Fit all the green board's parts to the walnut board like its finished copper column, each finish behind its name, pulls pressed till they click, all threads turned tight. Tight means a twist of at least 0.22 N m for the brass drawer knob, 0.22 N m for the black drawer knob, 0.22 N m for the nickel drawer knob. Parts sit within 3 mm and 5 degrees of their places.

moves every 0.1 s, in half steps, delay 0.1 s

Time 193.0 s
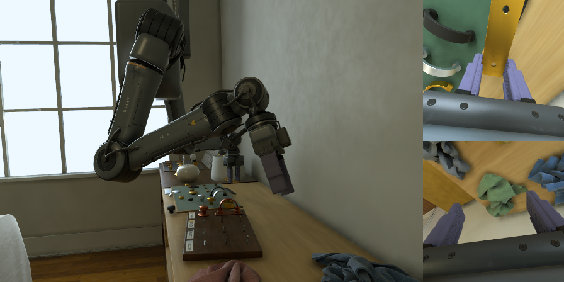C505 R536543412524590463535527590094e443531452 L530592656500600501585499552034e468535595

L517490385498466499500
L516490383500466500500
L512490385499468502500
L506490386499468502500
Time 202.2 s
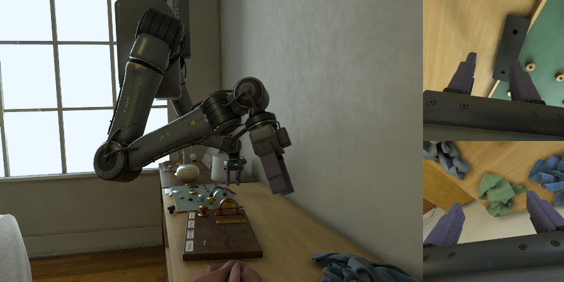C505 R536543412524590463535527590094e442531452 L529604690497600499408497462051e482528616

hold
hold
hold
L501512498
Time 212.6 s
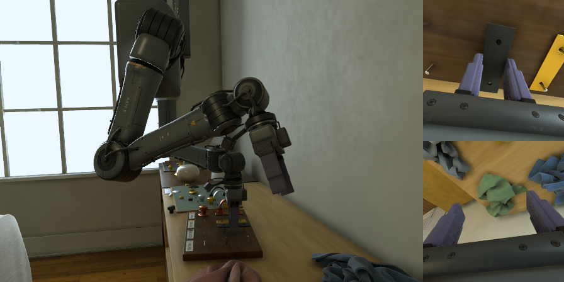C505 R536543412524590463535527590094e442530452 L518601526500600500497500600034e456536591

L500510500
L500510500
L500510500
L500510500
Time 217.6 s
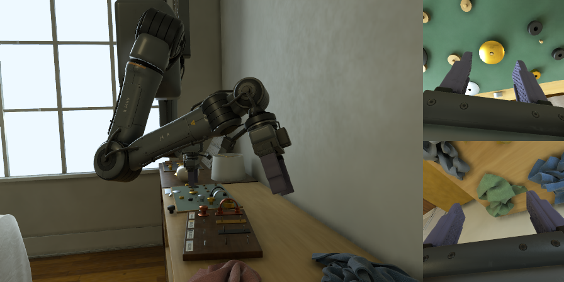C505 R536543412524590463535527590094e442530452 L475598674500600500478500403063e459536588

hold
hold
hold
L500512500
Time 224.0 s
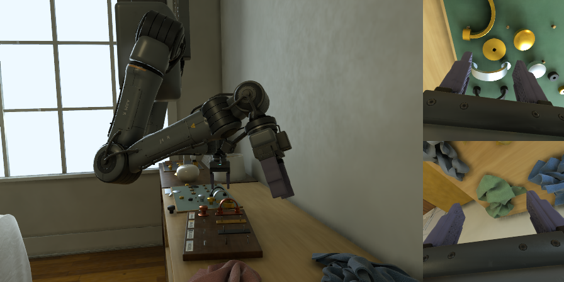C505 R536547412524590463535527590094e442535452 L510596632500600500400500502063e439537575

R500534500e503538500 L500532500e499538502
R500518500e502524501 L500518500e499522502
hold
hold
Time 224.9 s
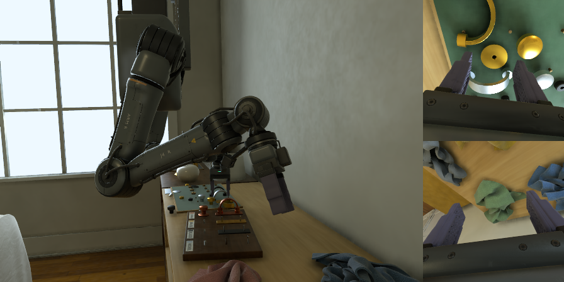C505 R536553412524590463535527590094e442540452 L509602632500600500400500502063e439543576

L497510503
L499510504
L500512503
L500512503
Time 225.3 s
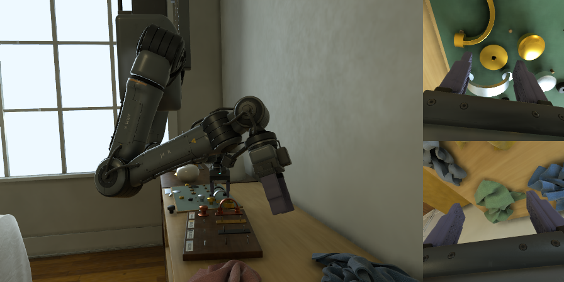C505 R536553412524590463535527590094e443540452 L509604632500600500400500503063e440543575

L500510500
L500510500
L500512500
L500512500
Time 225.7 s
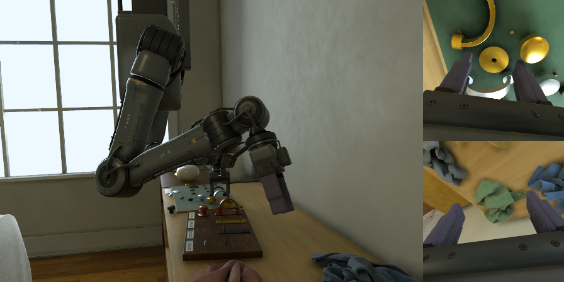C505 R536553412524590463535527590094e443540452 L509607632500600500400500502063e441543574

L500510500
L500510500
L500512500
L500512500
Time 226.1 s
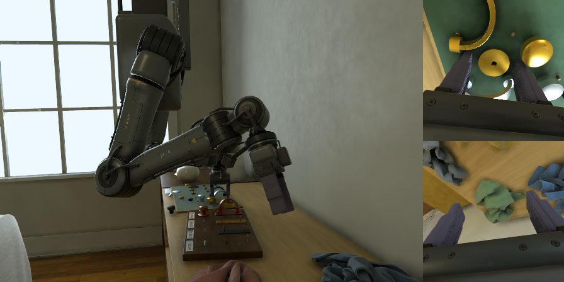C505 R536553412524590463535527590094e443540452 L509609632500600500400500502063e441543574

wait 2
L500502500500500500460
L500502500500500500460
L500502500500500500460
hold
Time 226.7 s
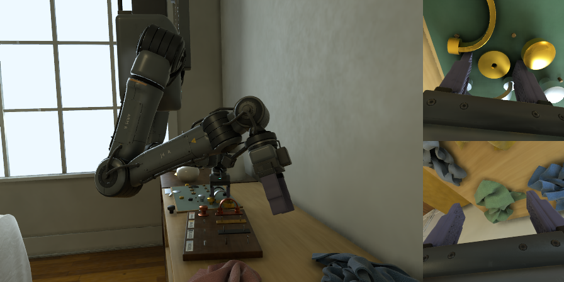C505 R536553412524590463535527590094e442540452 L509610632500600500400500503063e442543574

hold
L498502499498500499460
L498502499500500500490
L500502500500500500490
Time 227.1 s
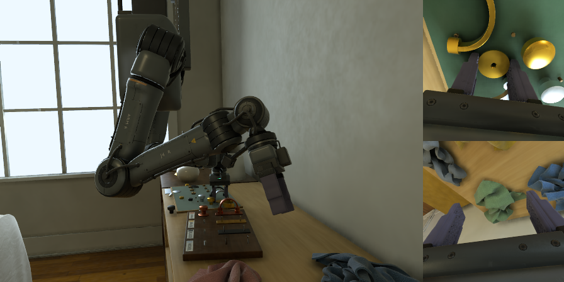C505 R536553412524590463535527590094e443540452 L509610632500600500400500503045e442543574

L500502500500500500490
hold
hold
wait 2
L498484499
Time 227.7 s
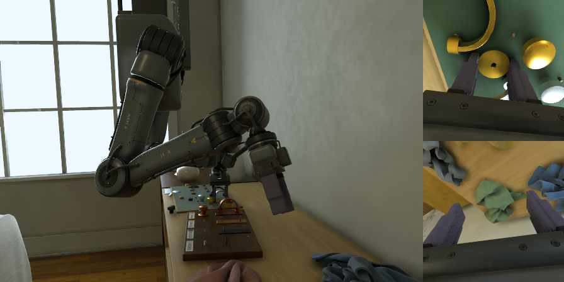C505 R536553412524590463535527590094e443540452 L509610633500600500400500503045e442543574

L498460499
L500430500
L504412495499502502500
L515416469499514502500
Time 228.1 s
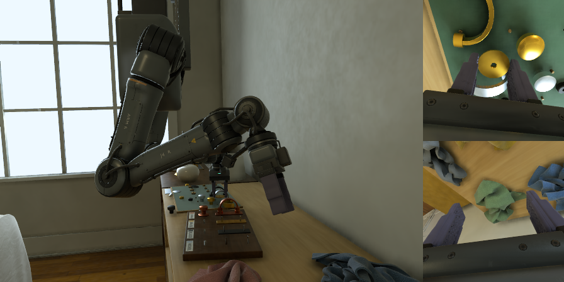C505 R536553412524590463535527590094e443540452 L509598632500600500400500503045e438543577

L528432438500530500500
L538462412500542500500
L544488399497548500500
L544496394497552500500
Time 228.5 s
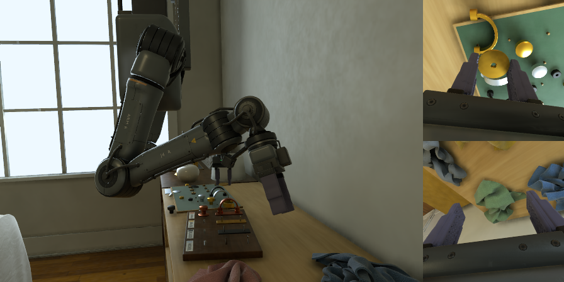C505 R536553412524590463535527590094e443540452 L516586617500600501404499527045e433542584

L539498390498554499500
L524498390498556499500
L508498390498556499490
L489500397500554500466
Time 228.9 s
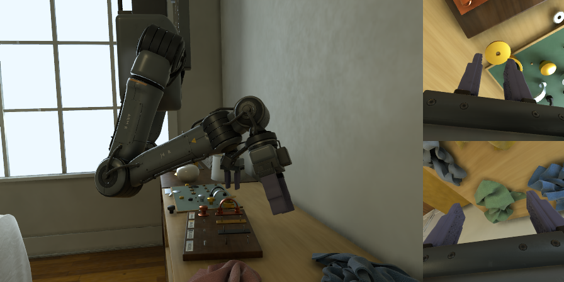C505 R536553412524590463535527590094e443540452 L522585593500600500423500564035e432542590

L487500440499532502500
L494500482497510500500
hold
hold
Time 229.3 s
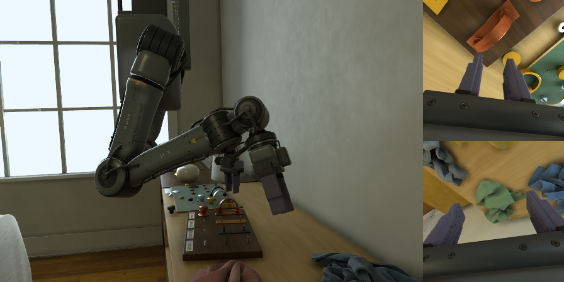C505 R536553412524590463535527590094e442540452 L520585583500600500437500578019e431541591

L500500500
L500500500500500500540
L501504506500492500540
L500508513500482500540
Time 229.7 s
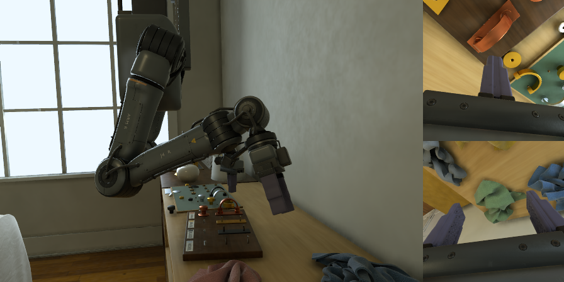C505 R536553412524590463535527590094e443540452 L521585583500600500436500577000e431541591

L497514523500470500540
L496520533500458500540
L497526541500446500540
L496530546500438500527
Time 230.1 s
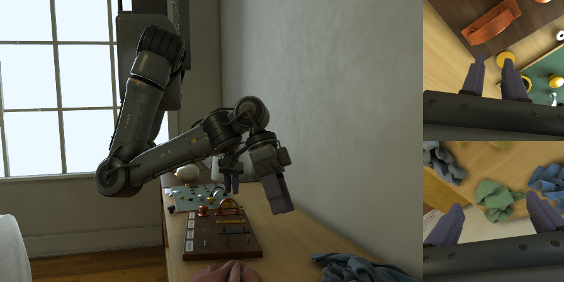C505 R536553412524590463535527590094e443540452 L520589589500600499418500557042e430541590

L497532541501438498500
L498532534503444500500
L498536527502460501500
L501540521500480500500
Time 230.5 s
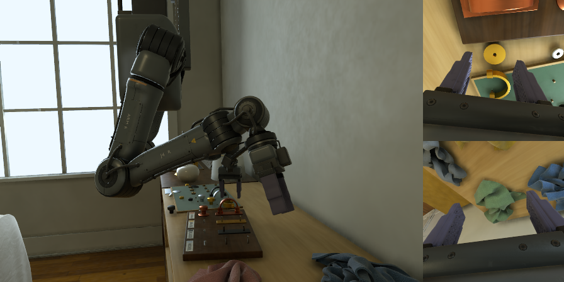C505 R536553412524590463535527590094e443540452 L519596597500600500401500516062e430541588

L498536512
L499528504501498498500
L499516502
hold
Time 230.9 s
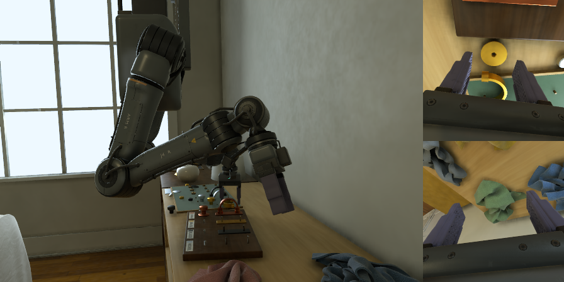C505 R536553412524590463535527590094e442540452 L519604599500600500401500510062e430541586

hold
L500500500
L500502500
L500510500
L500522500
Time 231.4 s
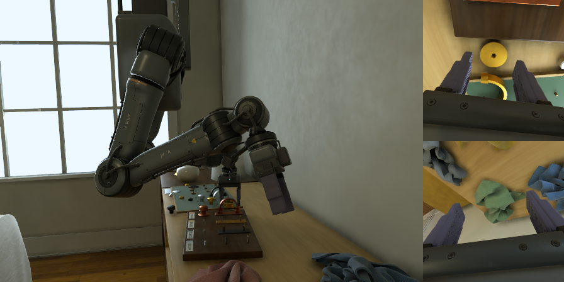C505 R536553412524590463535527590094e443540452 L519605600500600500401500510062e430541585

L500528500
L500526500
L500524500
L500520500
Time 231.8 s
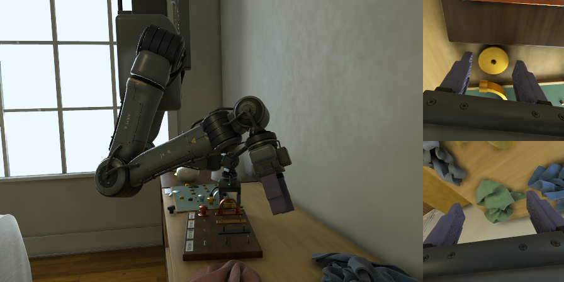C505 R536553412524590463535527590094e442540452 L519611600500600500401500510062e431541584

L501512498
hold
hold
L502502501500500500460
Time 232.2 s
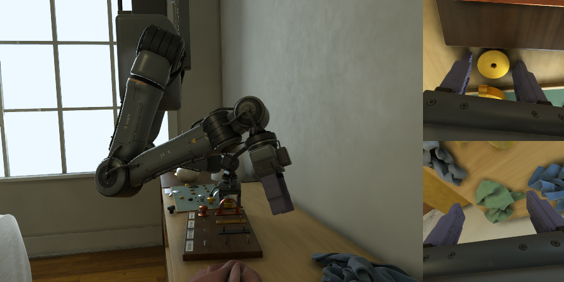C505 R536553412524590463535527590094e442540452 L519612600500600500401500510062e432541583

L502502501500500500460
L500502500500500500460
hold
L501502498500500500460
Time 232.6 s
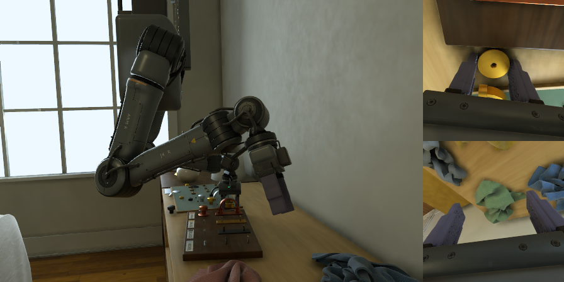C505 R536553412524590463535527590094e442540452 L519612600500600500401500510045e432541583

L503502500500500500490
L500502500500500500490
L500502500500500500490
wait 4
L500484500
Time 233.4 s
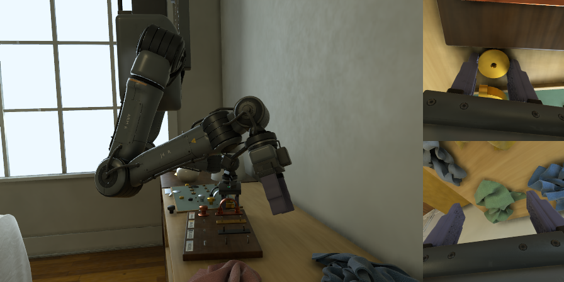C505 R536553412524590463535527590094e443540452 L519612600500600500401500510045e432541583

L500464500
L500436500
L501416493500502500500
L502410473500508500500
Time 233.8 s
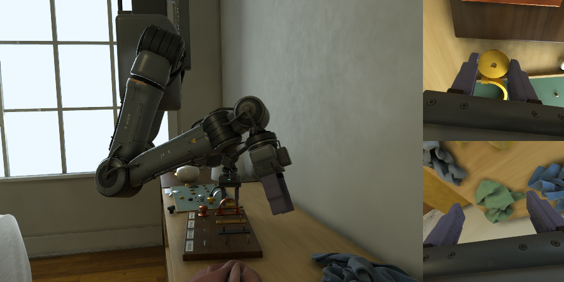C505 R536553412524590463535527590094e443540452 L519599599500600500401500511045e430541588

L504416449499518502500
L506440424499534502500
L507468407500548500500e518504525
L497488399500552500500
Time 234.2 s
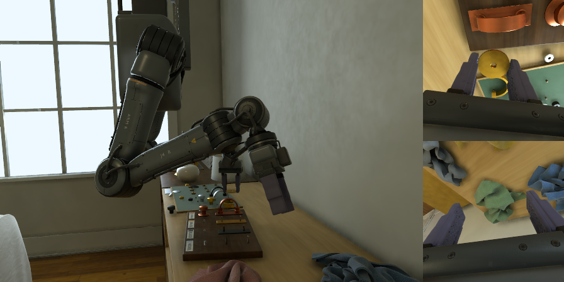C505 R536553412524590463535527590094e443540452 L520586583500600501406500535045e431541597

L484494396499552502500
L462498404499554502500
L444500417497554500500
L422500431497554500500
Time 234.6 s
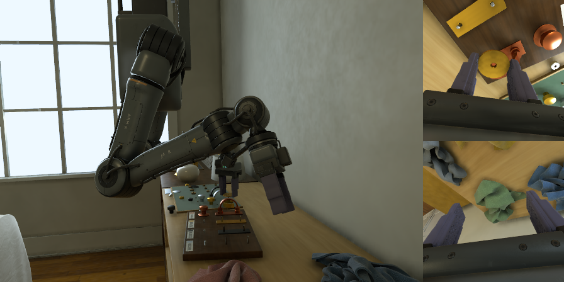C505 R536553412524590463535527590094e443540452 L513585563500600501427500569045e432540603

L412504440498552499500
L419522454500546500500
L433542465499540502500
L456554474499524502500
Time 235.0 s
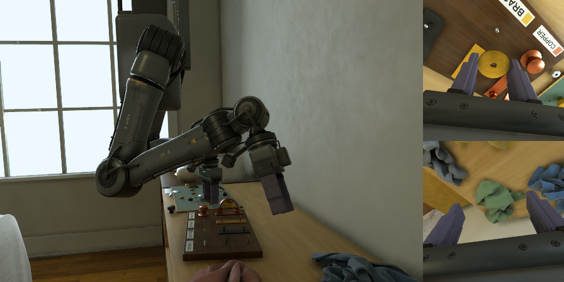C505 R536553412524590463535527590094e443541452 L495589552500600501456500590045e430537615

L473558486499508502500
L489546494
L497532497
L500516500
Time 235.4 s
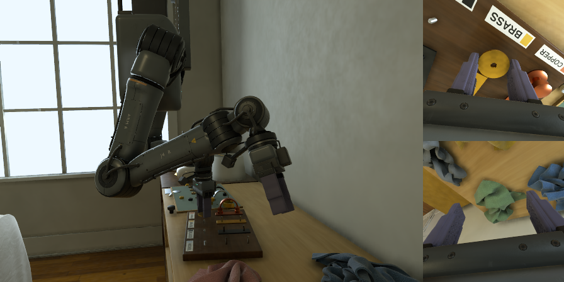C505 R536553412524590463535527590094e443540452 L491600550500600500459500591045e432536617

hold
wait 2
L500502500
L500506500
L500510500
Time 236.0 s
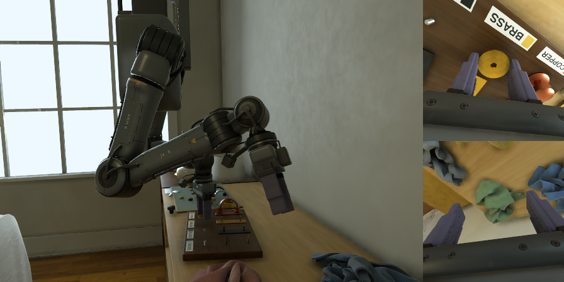C505 R536553412524590463535527590094e443540452 L492601550500600500459500591045e432536617

L500512500
L498510499
L498510499
L500510500
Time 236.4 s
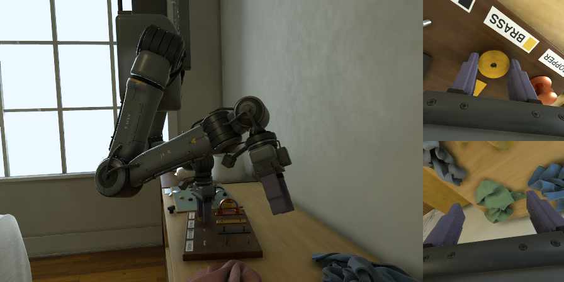C505 R536553412524590463535527590094e443540452 L491603550500600500459500591045e432536618

L500510500
L500510500
L500512500
L500510500
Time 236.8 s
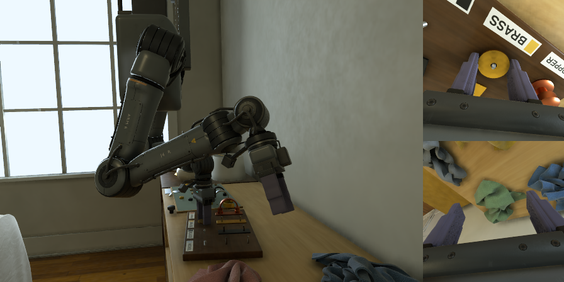C505 R536553412524590463535527590094e443540452 L491605550500600500459500591045e433537618

L500506500
hold
hold
L500500500
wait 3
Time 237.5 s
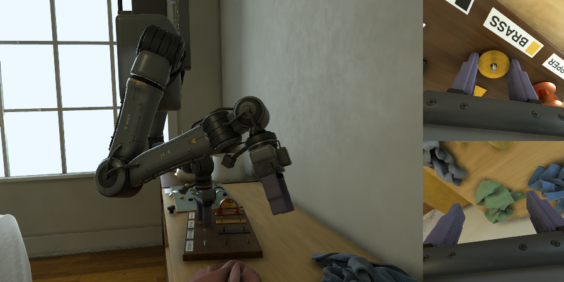C505 R536553412524590463535527590094e443541452 L491606550500600500459500591045e433537618

L500500500500500500514
hold
hold
hold
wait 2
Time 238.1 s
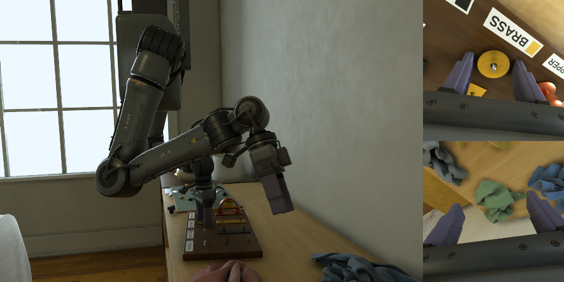C505 R536553412524590463535527590094e443540452 L491606550500600500459500591059e433537618

L500500500500500500460
L500500500500500500460
L500500500500500500460
L500500500500500500460
L500500500500500500490
L500500500500500500490
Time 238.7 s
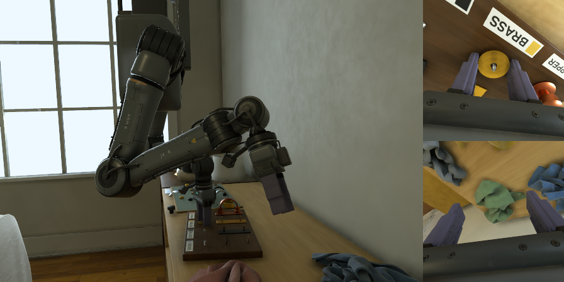C505 R536553412524590463535527590094e443540452 L491606550500600500459500591045e433537618

L500500500500500500490
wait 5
L500484500
L500464503
L504438508
L509418518500498500500
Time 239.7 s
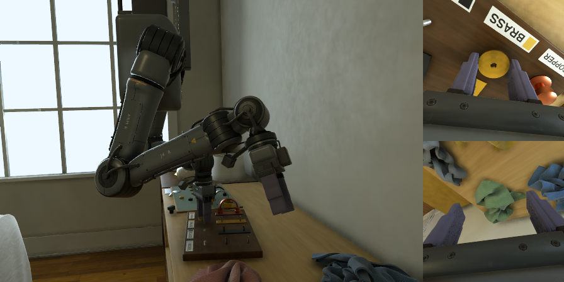C505 R536553412524590463535527590094e443541452 L492598551500600500459500591045e430536617

L524420543500488500500
L538434570500476500500
L548462589502468501500
L555490600503466500500
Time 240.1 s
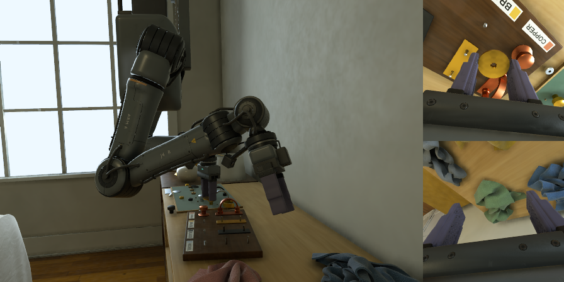C505 R536553412524590463535527590094e443541452 L499584565499600499445500584045e420534608

L558504605501466498500
L557506607501466498500
L556506605503466500500
L556508608503466500500
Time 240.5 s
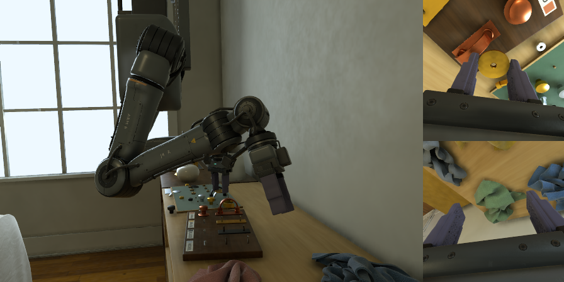C505 R536553412524590463535527590094e442541452 L511585588500600499426500567045e421537593

L549508610503466500500
L539508613503464500500
L527506615503462500500
L515506616501462498500
